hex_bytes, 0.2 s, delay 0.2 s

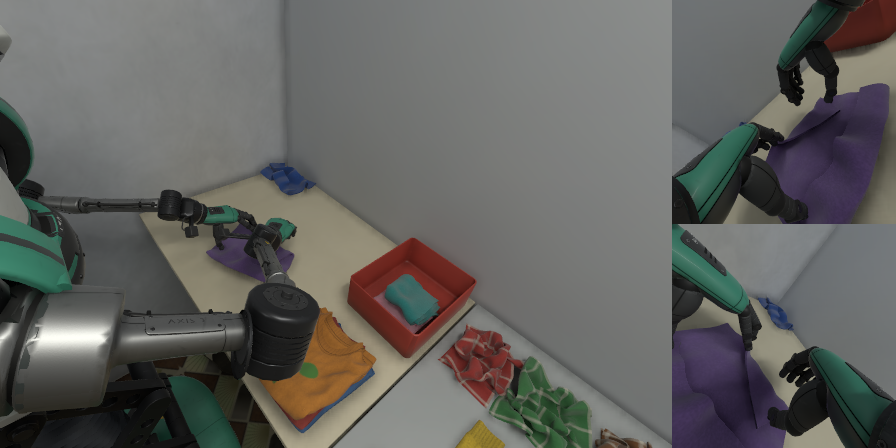R -124 652 688, 5 95 29, 12 -30 95, 46, tips 15 17 124, 21 77 125, 4 78 125, -13 77 121, -28 80 109. L -249 674 728, 21 97 14, -82 25 -51, 95, tips 16 6 123, 21 -104 125, 4 -104 125, -13 -104 122, -27 -101 104. Base. Camera 707, 5 63 77, 100 -8 0

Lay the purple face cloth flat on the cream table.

80B7F08448008008008648008008008008008008008008008008008008008008007FF7FE7FC8108087FC037800800800800800800800800800800800800800800800800800800
